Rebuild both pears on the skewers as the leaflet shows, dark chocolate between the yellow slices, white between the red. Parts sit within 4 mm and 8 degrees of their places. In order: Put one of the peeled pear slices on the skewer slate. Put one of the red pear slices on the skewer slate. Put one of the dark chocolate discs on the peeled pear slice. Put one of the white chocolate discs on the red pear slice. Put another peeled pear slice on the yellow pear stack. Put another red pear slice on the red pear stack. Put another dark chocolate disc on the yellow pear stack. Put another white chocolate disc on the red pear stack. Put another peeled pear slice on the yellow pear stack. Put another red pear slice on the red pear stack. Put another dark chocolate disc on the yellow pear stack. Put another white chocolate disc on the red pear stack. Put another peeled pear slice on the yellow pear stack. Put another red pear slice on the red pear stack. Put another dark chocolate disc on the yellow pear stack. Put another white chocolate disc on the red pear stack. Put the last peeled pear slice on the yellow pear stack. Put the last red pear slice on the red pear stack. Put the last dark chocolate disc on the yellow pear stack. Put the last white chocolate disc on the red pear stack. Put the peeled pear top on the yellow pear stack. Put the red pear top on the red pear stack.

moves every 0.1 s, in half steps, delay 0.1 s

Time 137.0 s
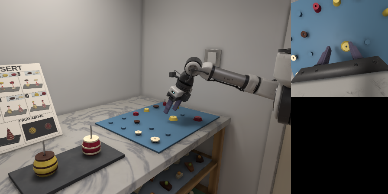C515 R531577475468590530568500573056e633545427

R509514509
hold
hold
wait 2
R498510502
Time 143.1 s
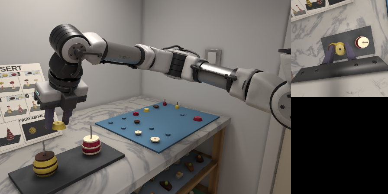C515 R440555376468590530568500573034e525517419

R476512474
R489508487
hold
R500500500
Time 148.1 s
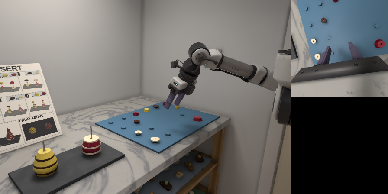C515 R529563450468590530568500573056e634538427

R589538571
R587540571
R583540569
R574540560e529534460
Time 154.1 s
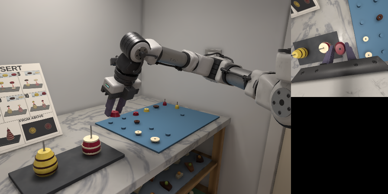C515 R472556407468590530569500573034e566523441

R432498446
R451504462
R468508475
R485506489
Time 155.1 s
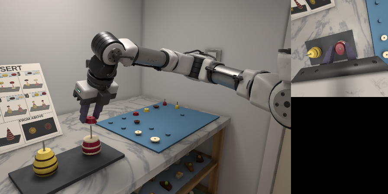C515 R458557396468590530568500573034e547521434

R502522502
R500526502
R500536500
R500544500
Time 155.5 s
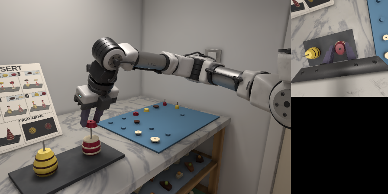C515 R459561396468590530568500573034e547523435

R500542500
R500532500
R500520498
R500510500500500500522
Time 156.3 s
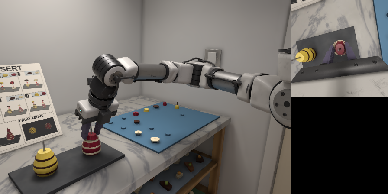C515 R459570396468590530568500573039e548527435

hold
hold
hold
R500482498
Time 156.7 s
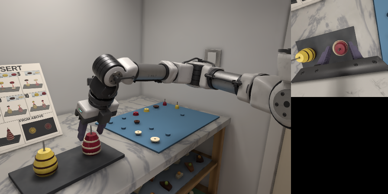C515 R459570396468590530568500573056e548527435

R500462500
R500436502
R505422510
R519426538
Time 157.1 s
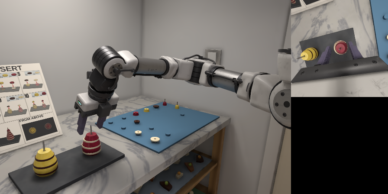C515 R459563396468590530568500573056e547523435

R533442569500500500488e559484521
R543464594e576504526
R548482602e584510525
R550494606
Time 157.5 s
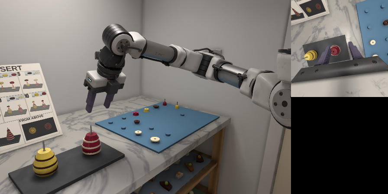C515 R464551408467590530568500573056e557520438

R550500606
R550506606
R552510604
R552512604
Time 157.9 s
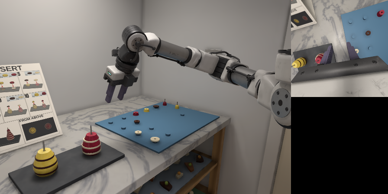C515 R474551430468590530568500573044e575522442

R550514606
R550518606
R550520604
R550520604
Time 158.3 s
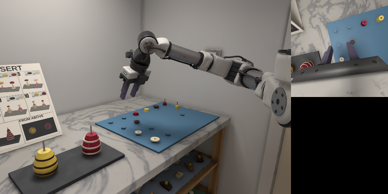C515 R484554452468590530568500573044e589526443

R550522604e539524495
R550524604e533528495
R548526602e529526494
R548528602e527516494
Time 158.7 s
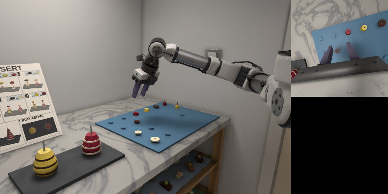C515 R494558473468590530568500573044e598532442

R550534600
R550534602
R548536600
R546540598
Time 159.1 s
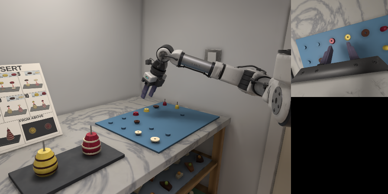C515 R503564494468590530568500573044e602535441

R545544594
R538546581
R531546565
R519540540
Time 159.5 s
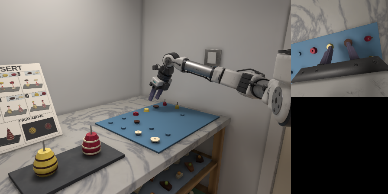C515 R512573513468590530568500573044e601538441

R508532521
R501518508
hold
hold
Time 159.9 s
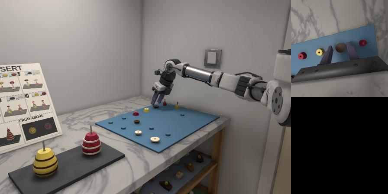C515 R515580519468590530568500573044e599540441

hold
hold
R500506500
R500510500
R500516500
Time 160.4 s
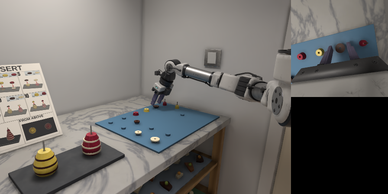C515 R515580519468590530568500573044e599541441

R502516500
R502512500
R500506500
hold
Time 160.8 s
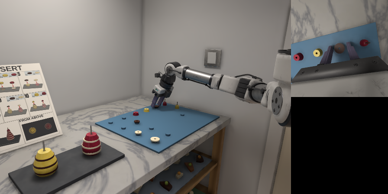C515 R515583519468590530568500573044e600542440

R498502500500500500485
hold
R500500500
hold
hold
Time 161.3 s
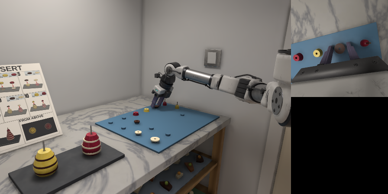C515 R515583519468590530568500573038e600542441

hold
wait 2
R500482498
R497464492
R482448469
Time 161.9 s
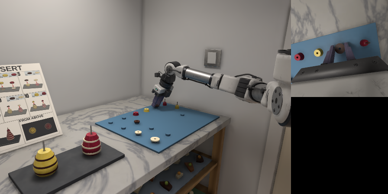C515 R515581519468590530568500573031e600542441

R466446443
R454448422
R451456410e504488500
R447462404e496492502
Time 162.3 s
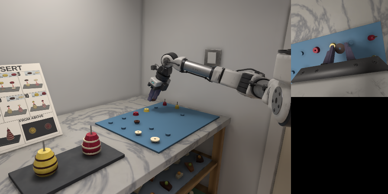C515 R508571507468590531568500573031e601537441

R445466403
R445468403
R446472401
R444474401
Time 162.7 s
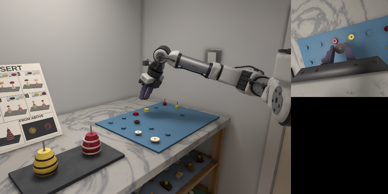C515 R498564487468590531568499573031e600535441

R444476401
R444476401
R446478399
R446480399
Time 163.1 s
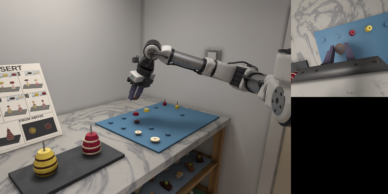C515 R486559466468590531568500573031e594531442

R444480399
R444482401
R444482401e430488498
R444486399e422486494
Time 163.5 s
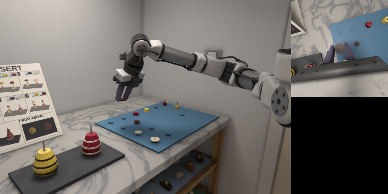C515 R476555445468590531568500573031e582526443

R444486397e422484492
R444486399
R444486399498500500500
R444494399
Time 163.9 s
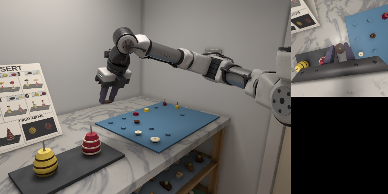C515 R463552422468590530568500573031e562522440

R444492399
R444492399
R444494397
R444498397
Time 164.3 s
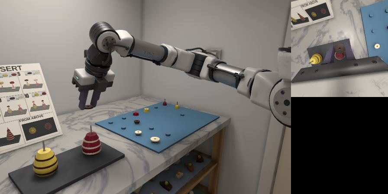C515 R453550404468590530569500573031e548519435

R444502397500498500500
R444506399
R445510403e421500440
R454518416e432508444
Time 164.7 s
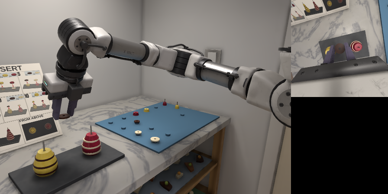C515 R442551383468590530568500573031e531516424

R463526433
R475528456
R488528475
R495518492
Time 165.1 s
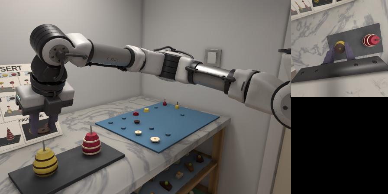C515 R435556370468590530568500573031e519518415

hold
hold
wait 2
R500510502
R500520502
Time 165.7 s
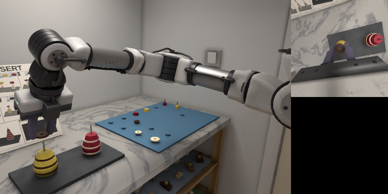C515 R435557370468590530568500573031e519519414

R500530500
R500532500
R500536500
R500536502
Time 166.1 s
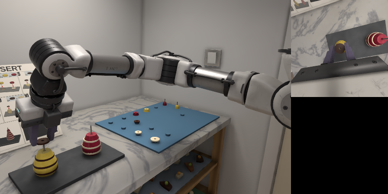C515 R435563370468590530568500573031e519521415

R500526500
R500512500500502500513
hold
hold
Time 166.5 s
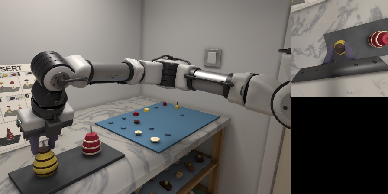C515 R435568370468590530568500573031e519524415

hold
hold
hold
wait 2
R500482500
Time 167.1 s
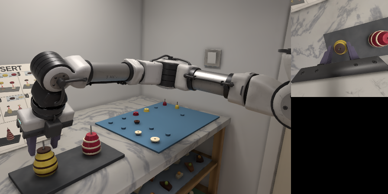C515 R435568370468590530569500573044e519524415

R502462500
R508434505
R521420514
R548426532e542454531
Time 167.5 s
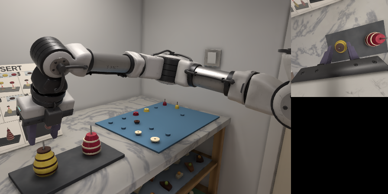C515 R436559371468590530569500573044e519520415

R574450548e570452552
R592480559e587472563
R595502562
R595518562
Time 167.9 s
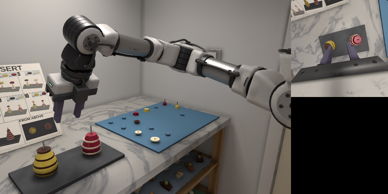C515 R451550381467590530568500573044e531512424

R595528562
R595534562
R594538560
R592542559
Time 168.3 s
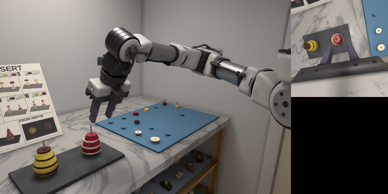C515 R470556393468590530568500573044e552515436

R592546557
R590548557
R590550557
R586552557
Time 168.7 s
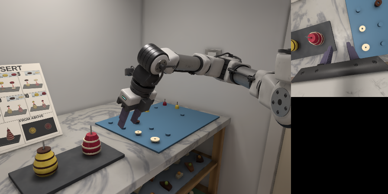C515 R491566407468590530568500573044e582524443

R584552555
R573550546
R561546537502500500500
R542536527
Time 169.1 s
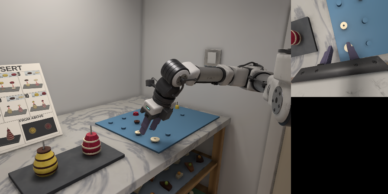C515 R506577417468590530568500573044e605532440

R527526518
R511514509
hold
hold
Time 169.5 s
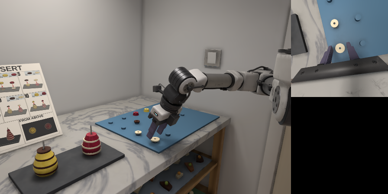C515 R509580419468590530568500573044e610534439

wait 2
R500506500
R500512498
R500516498
R500516500
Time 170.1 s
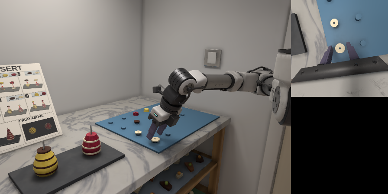C515 R509581419468590530568500573044e610534439

R500512500
R500506500
hold
hold
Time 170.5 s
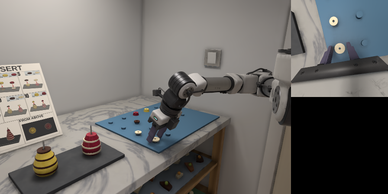C515 R509584419468590530568500573044e610535439

R500500500500500500485
hold
hold
hold
hold
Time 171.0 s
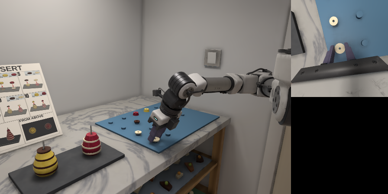C515 R509584419468590530568500573031e610536439

hold
R496486498
R490470495
R473450488
R453438480
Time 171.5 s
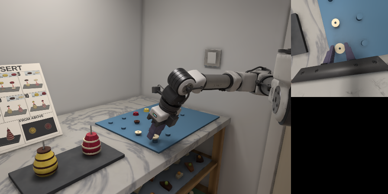C515 R507578418468590530568500573031e607533440

R434434471
R422436466
R415442463
R413448461498500500500
